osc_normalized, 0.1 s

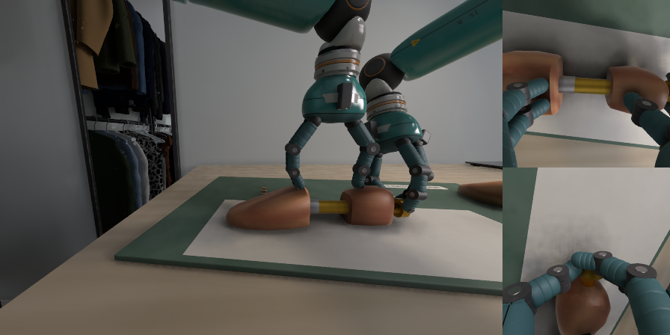R 477 -239 39, -38 2 -93, -90 -24 36, 4, tips 0 -12 143, 12 -6 138, -12 24 148. L 475 -121 78, 0 0 -100, -3 -100 0, 76, tips 0 47 146, 12 -46 147, -12 -46 147. Base. Head 0 10. Camera 182 1 146, 98 0 -17, 0 -100 0

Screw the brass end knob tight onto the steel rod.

[0.004, -0.001, -0.006, 0.000, 0.114, 0.001, 1.00, 0.000, -0.007, 0.007, 0.000, 0.000, 0.000, 0.000, 0.004, 0.009, 0.000, 0.000, 0.000, 0.000, 0.000, 0.000, -0.20, 0.000, 0.000, 0.000, 0.000, 0.000, 0.000, 0.000, 0.000, 0.000, 0.000, 0.000, 0.000, 0.000, 0.000]
